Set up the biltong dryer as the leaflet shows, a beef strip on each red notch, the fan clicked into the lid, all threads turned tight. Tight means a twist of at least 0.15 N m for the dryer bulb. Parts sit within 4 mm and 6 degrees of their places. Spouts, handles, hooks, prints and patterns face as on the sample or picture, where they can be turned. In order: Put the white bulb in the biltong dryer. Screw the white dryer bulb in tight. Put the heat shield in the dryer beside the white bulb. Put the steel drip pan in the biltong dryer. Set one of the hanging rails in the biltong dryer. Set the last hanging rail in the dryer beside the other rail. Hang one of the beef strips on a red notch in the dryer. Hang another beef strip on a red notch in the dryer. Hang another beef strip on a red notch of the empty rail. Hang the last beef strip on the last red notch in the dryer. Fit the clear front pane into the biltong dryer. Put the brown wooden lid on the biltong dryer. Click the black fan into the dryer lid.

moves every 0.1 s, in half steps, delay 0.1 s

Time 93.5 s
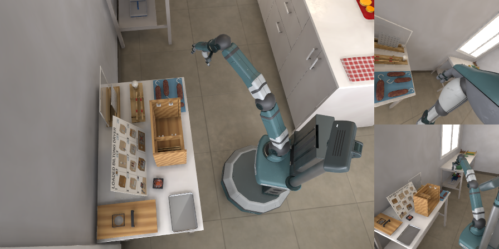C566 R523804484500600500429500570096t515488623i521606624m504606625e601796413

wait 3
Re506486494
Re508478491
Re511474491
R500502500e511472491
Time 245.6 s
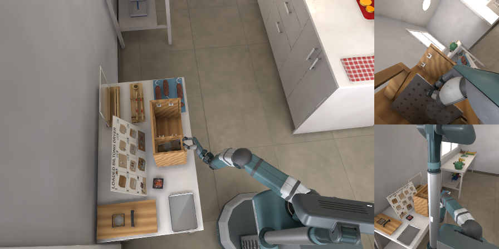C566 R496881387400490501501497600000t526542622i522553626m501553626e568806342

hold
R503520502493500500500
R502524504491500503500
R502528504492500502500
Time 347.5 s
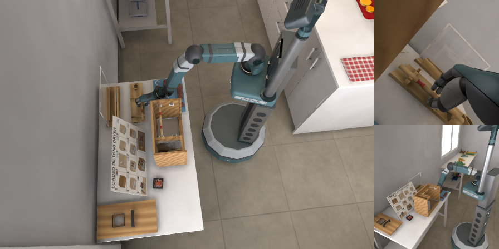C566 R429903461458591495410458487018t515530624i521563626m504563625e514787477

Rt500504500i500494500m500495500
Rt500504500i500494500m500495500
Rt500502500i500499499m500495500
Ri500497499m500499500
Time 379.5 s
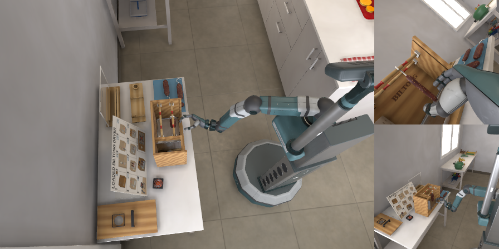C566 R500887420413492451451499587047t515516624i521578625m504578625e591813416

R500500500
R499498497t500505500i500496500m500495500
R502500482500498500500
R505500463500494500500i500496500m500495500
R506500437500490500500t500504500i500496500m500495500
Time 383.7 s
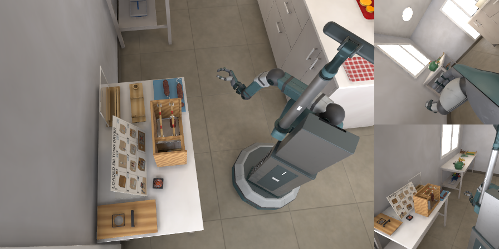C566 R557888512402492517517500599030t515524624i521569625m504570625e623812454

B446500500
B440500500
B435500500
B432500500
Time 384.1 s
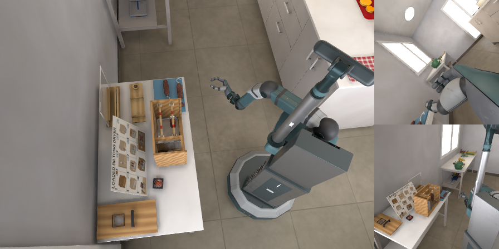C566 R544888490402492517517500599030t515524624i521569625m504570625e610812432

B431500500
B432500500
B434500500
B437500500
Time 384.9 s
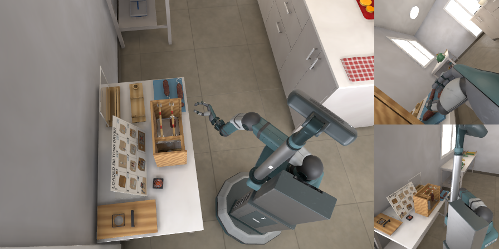C566 R518888446402492517517500599030t515524624i521569625m504570625e584812388

B476500500
B486500500
hold
hold
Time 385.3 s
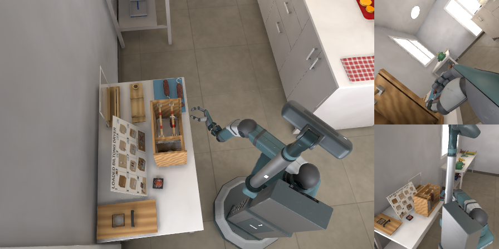C566 R514888440402492517517500599030t515524624i521569625m504570625e580812382

hold
hold
hold
hold
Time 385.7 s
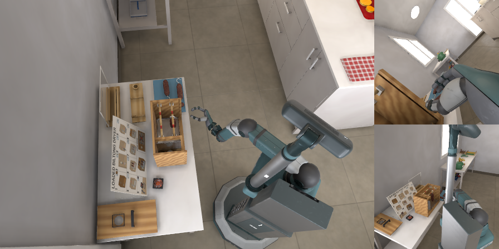C566 R514888440402492517517500599030t515524624i521569625m504570625e580812382

R492500487500498500500
R479500470500494500500
R467500452499490502500
R457500438499488502500
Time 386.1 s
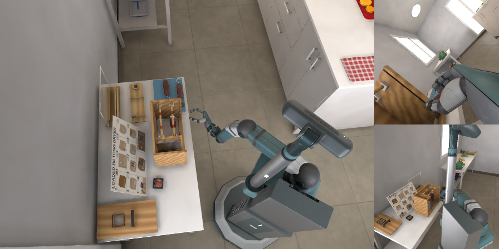C566 R510888434401492513513500599030t515524624i521569625m504570625e578811380

R455500434499486502500
R457500438499488502500
R468500455502490501500
R479500470502494501500
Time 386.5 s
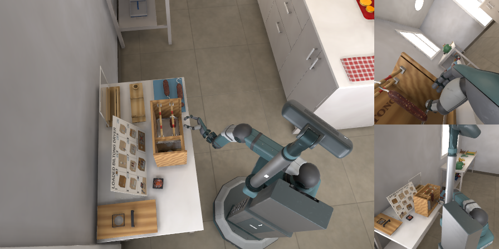C566 R502888423401491505505501600030t515524624i521569625m504570625e574811375

R489500483
hold
hold
hold
R485498497498498499500
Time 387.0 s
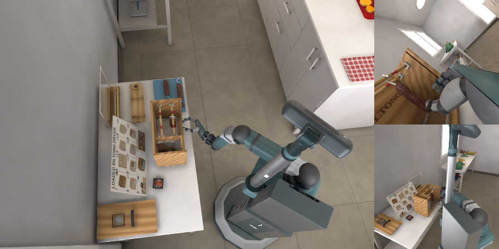C566 R501888420401490503503500600030t515524624i521569625m504570625e572812373

R471498497498496499500
R464498496500496500500
R463500495501496498500
R463498497501496498500
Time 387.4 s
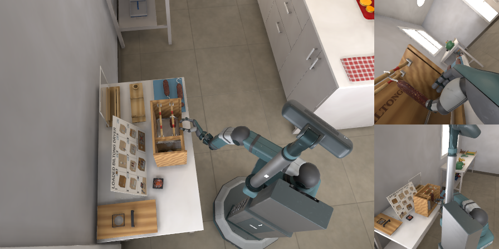C566 R495888419400491501500501600030t515524624i521569625m504570625e571812372

R465496499500496500500
R469498499
R477498499500498500500
R488498500
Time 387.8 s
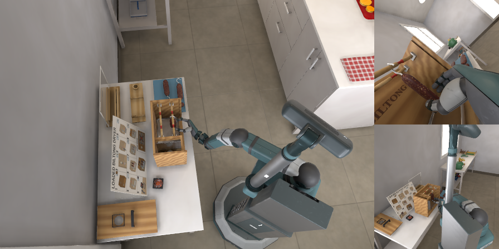C566 R487887419400491498497501600030t515524624i521569625m504570625e570815369

hold
hold
R500500500
Rt500504500i500496500m500495500
hold
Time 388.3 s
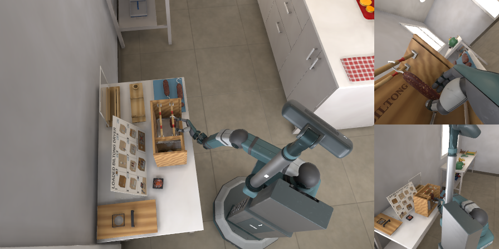C566 R486887419400491497497500600030t515524624i521569625m504570625e570815369

Rt500504500i500496500m500495500
Rt500504500i500495500m500495500
Rt500504500m500495500
Ri500495500m500495500
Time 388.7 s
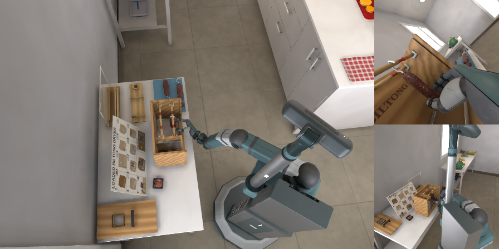C566 R486887419400491497497500600017t515530624i521562625m504562625e570815369

Rt500504500i500495500m500495500
Rt500504500i500495500m500495500
Rt500499500i500495500m500500499
Rt500504499i500498499m500499499
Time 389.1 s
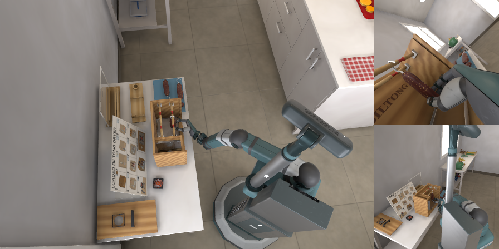C566 R486887419400491497497500600013t515530625i521558626m504559626e570815369

Rt501509497i499496498m500498498
Rt501514496i499494497m500496499
hold
Rt501511497
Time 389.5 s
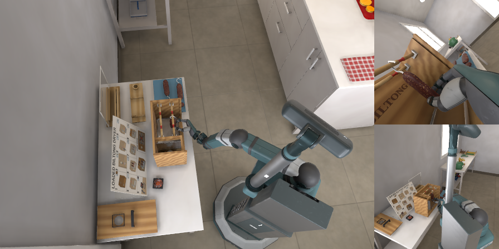C566 R486887419400491497497500600011t515532624i521558625m504559625e570815369

Rm500496498
hold
hold
R499490502502500501500
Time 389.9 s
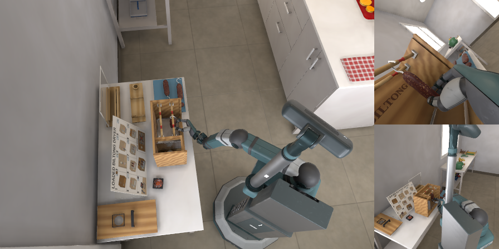C566 R486887419400491497497500600011t515532624i521558625m504558625e570815369

R495478504503500502500
R491474503504500498500
R487478501502500494500
R479488498501498491500
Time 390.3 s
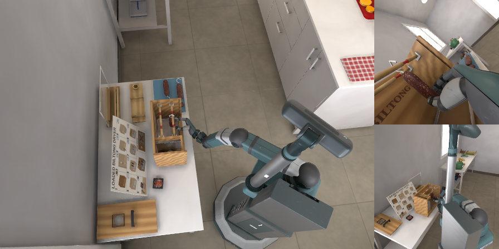C566 R484883419400493497497498600011t515532624i521558625m504558625e569811369

R474504492499498490500
R476518475498494492500
R483530457499492494500
R486534448499492494500
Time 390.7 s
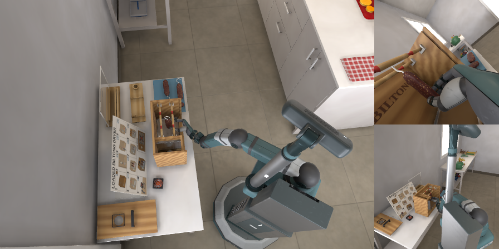C566 R480886416400498494494499600011t515532624i521558625m504558625e568811368

R488534449498492496500
R490524460499494497500
R493516474499496497500
R497508486
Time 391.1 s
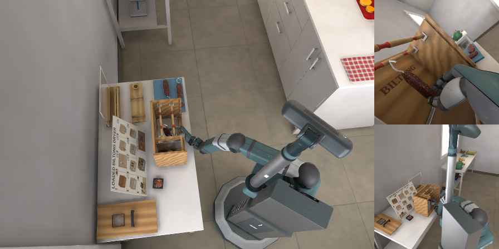C566 R478892406401501489489500599011t515532624i521558625m504558625e566815364

hold
hold
hold
R485498497502498501500
R469500496
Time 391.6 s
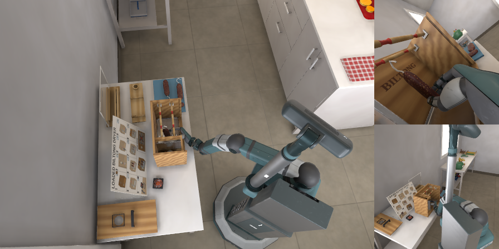C566 R477893405401501489489501599011t515532624i521558625m504558625e566816363

R462502496502496501500
R463500497502496501500
R471488497
R482478498503498499500
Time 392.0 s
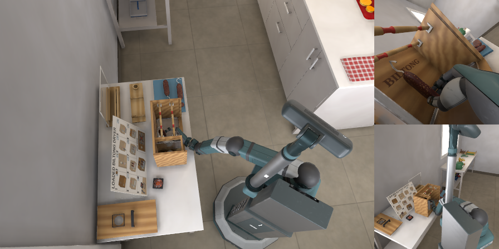C566 R469893404401501486486499599011t515532624i521558625m504558625e565820361

R490468501
R496466499
R497466501
R500470500499500502500
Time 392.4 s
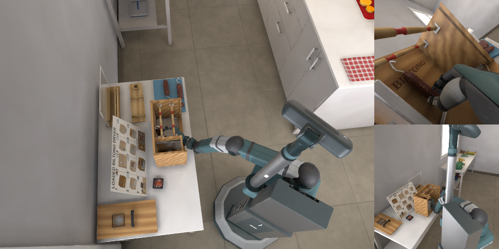C566 R467887404401501486485498599011t515532624i521558625m504558625e564816361

R507480500498500506500
R513492499499500509500
R514506500498500511500
R513512499498500511500
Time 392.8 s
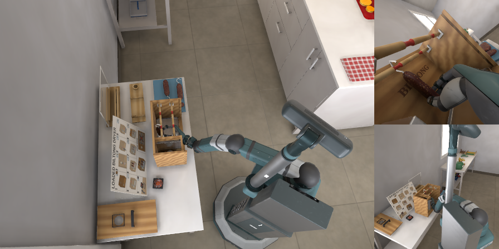C566 R469883404401496486486498599011t515532624i521558625m504558625e564813361

R510510492500500507500
R507508486501498503500
R503502488
hold
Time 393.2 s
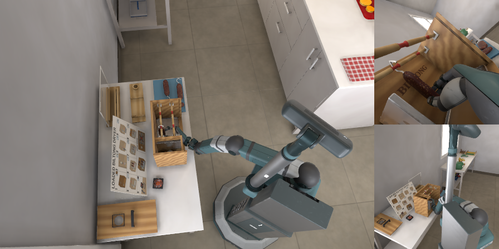C566 R470885403401492485486498599011t515532624i521558625m504558625e564816361

Rt500511497
hold
R500500500
R503504499
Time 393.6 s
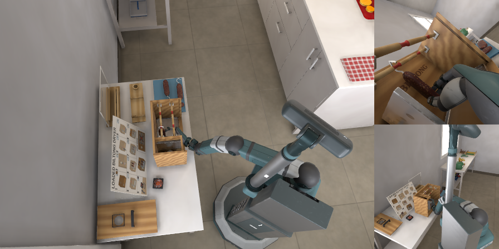C566 R470885402401492485485498599011t515532624i521558625m504558625e564816361

R504510501502500501500
R503512502
R502512501
hold
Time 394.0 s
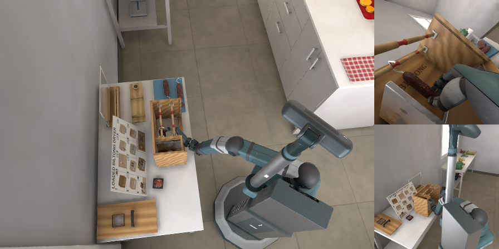C566 R471887402401492485486497599011t515533624i521558625m504559625e565819361

R500502500
hold
hold
Rt500508498i500495498
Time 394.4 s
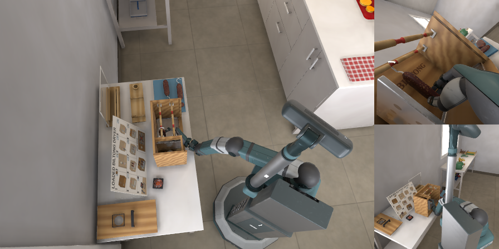C566 R471888402401492485485497599011t515533624i521558625m504559625e565819360

Rt500503500i500498500m500499500
Rt500499500i500501500m500501500
Rt500497500i500503500m500503500
Rt500495500i500505500m500505500
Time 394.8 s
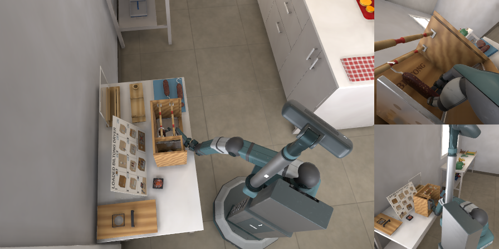C566 R471888402401492485485497599014t514530624i521560625m504560625e565819360

Rt501493500i500510500m500509500
Rt501496500i500508500m500507500
Ri500505500
Ri500501500
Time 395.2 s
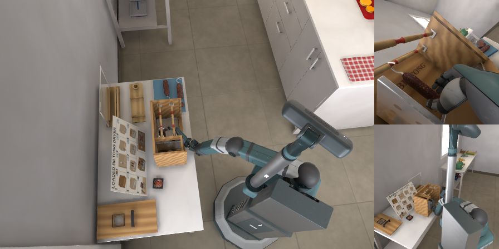C566 R471888402401492485485497599028t515525624i521568625m504568625e565819360

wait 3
R519500500500502500500
R539500502500504500500
R558498507500506500500
R570498510500506500500
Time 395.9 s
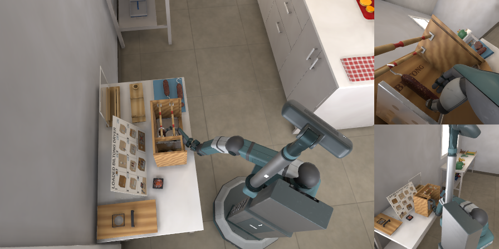C566 R476888403401492487487497599028t515525624i521568625m504568625e565815363

R579498511500508500500
R585500513499510502500
R582500513499510502500
R574500511499508502500
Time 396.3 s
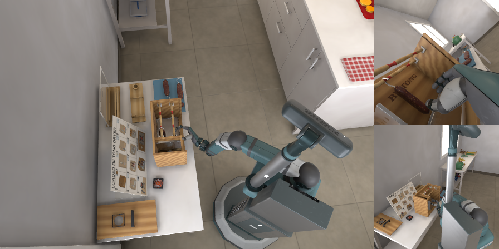C566 R494888406400492494494498600028t515525624i521568625m504568625e568810368

R554498509499506502500
R534500506500504500500
R517500504
hold
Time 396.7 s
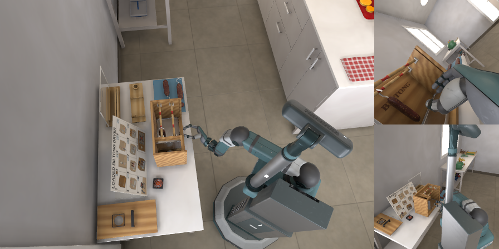C566 R503888408400492498498499600028t515525624i521568625m504568625e569808370

hold
R486496496499498502500t500499500i500501500m501501500
R471492493499496502500
R452486490499494502500m500501500
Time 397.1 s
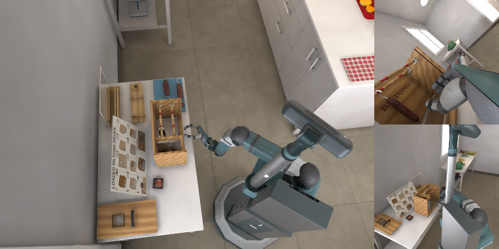C566 R502887407400492497497499600029t515525624i521569625m504569625e569808370

R437482487499492502500
R433482485499492502500
R442484486500492500500
R457488489498494499500
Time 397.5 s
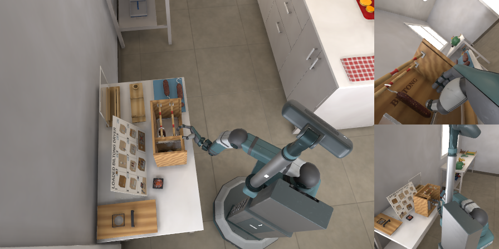C566 R491884405401490492492499600030t515524624i521569625m504569625e567808366

R473492494
R488494497
R497498498
R500500500500500500500
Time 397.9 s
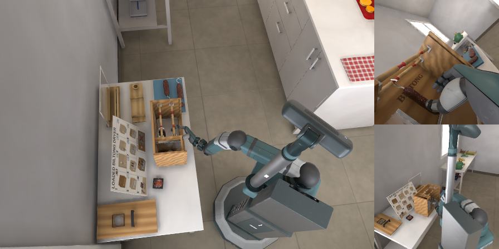C566 R484882403401491489489500599030t515524624i521569625m504569625e565807364

hold
R498500499
R487500498500498500500
R472500498
